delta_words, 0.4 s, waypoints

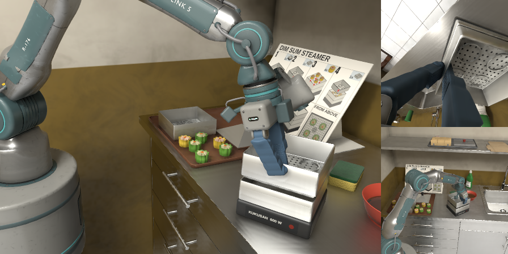R 177 317 570, 28 95 -17, 53 -1 85, 2. Camera 446, 1 37 93, 100 -2 0

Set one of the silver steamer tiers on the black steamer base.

R down 12 tipaway 0 close 2
